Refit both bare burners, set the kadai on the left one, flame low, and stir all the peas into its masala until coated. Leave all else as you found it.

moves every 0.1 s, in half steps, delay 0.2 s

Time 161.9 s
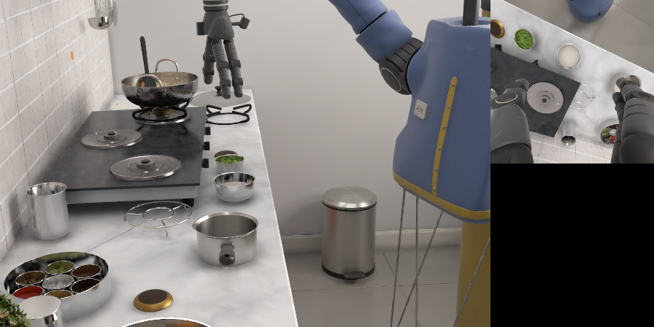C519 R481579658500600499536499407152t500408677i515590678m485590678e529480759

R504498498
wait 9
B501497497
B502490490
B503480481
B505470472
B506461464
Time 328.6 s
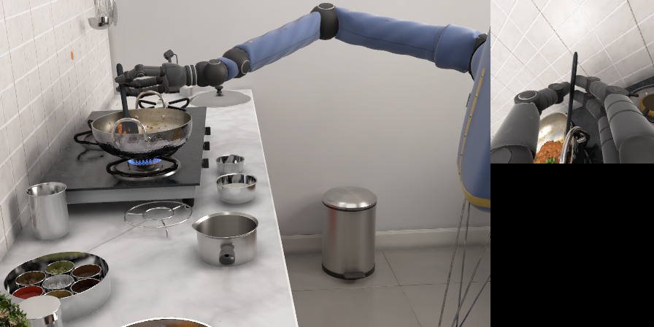C519 R411586714403500475481566573001t500487676i515511677m485510678e567563819

R520466459523506507500
R523462447530506508500
R523460438537506507500
R523460432539504508500
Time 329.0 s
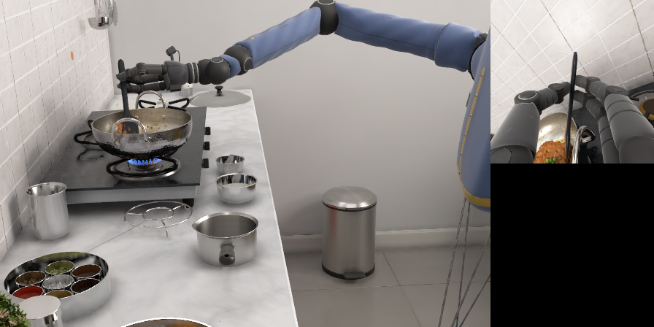C519 R413583710403500477481559579001t500487676i515511677m485510678e566557816

R523466432538504506500
R518476431534506506500
R507482421524504504500
R498488412517502503500
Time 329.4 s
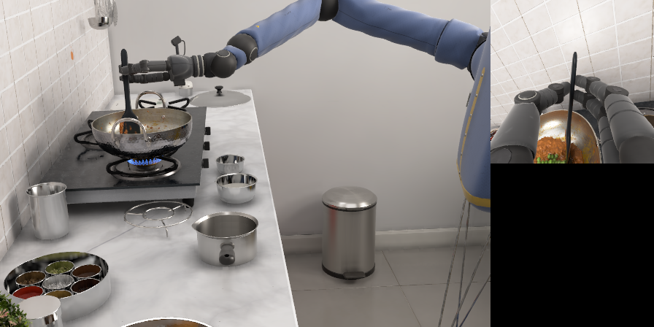C519 R417576697402500481482533593001t500487676i515511677m485510678e564545805

R508496419509502500500
R525496432502504499500
R546496452498504501500
R557498466498504501500i500482491m500472486
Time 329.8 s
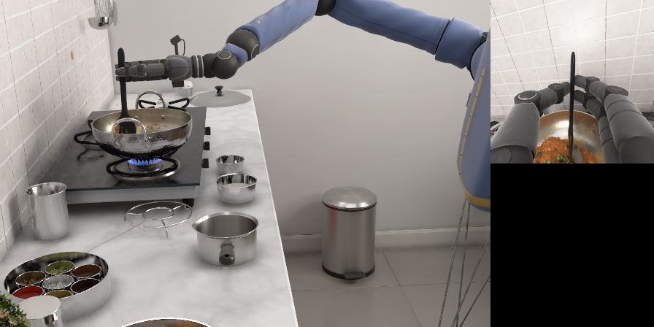C519 R418574680401500483483519597001t500487676i515510677m485511678e559540791

R560500487497504499500
R558500505499504498500
R547498524499504498500
R536498538497506499500
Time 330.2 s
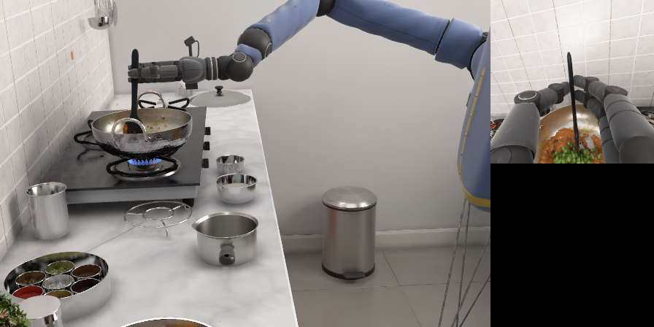C519 R429573673401499486486519597001t500487676i515509676m485512679e559540790

R517498545
R502498546499504498500
R488498544500504500500
R478498537500504500500
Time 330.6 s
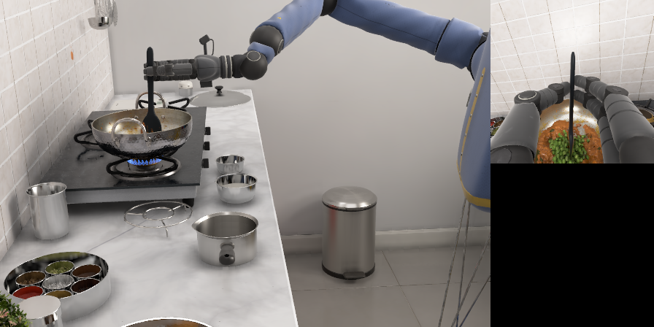C519 R436573681401500489489520597001t500487676i515510677m485511678e561541797

R465498528500506500500i500479490m500476487
R455498517500506500500
R451498495502504499500
R451498477502504499500
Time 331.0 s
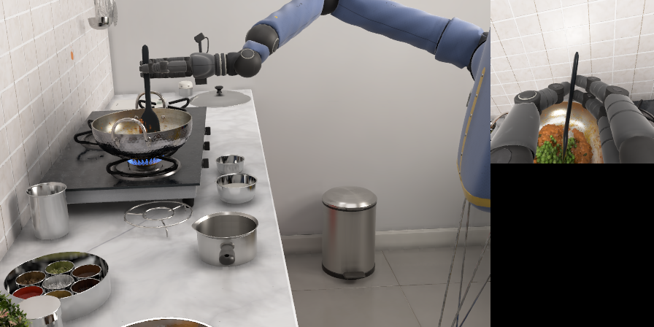C519 R431573689400500492492520598001t500487676i515511677m485509678e563541800

R463498456500504500500
R476496445500506500500
R498494435
R518496431501504502500
